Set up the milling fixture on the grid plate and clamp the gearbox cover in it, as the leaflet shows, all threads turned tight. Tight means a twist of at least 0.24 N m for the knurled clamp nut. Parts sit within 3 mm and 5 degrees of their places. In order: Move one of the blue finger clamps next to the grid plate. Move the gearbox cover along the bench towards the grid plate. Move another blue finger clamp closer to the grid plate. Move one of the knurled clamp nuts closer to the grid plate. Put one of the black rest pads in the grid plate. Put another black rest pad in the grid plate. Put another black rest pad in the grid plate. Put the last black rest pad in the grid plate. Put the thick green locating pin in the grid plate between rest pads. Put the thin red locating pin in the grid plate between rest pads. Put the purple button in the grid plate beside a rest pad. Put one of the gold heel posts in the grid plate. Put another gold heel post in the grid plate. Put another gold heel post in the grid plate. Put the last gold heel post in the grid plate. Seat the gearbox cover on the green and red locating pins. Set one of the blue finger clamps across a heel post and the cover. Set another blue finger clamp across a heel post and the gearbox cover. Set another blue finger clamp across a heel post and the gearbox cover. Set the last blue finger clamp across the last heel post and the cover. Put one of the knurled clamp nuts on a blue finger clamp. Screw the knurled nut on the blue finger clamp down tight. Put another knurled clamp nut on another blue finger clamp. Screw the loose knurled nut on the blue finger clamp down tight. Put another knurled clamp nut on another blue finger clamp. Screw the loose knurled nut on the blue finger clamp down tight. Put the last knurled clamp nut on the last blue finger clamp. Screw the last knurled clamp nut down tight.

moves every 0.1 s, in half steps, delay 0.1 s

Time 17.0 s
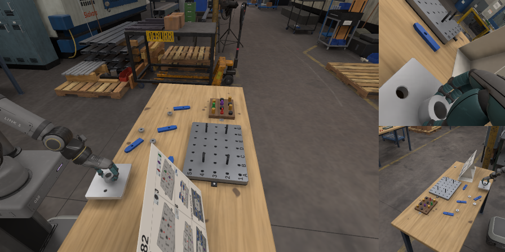C538 R422642362500600500599500488031t513517605i520560605m503561606e334548364

R611506569501498499500
R603514557
R583524541503498500500
R553530525
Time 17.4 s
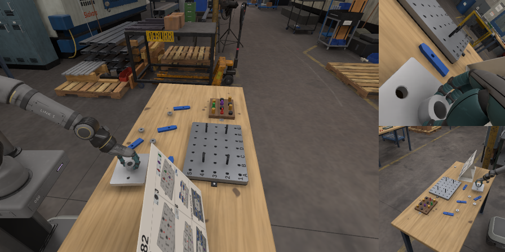C538 R440643375499600499599501489031t513517605i521560605m503561605e348554374

R528528510
hold
hold
hold
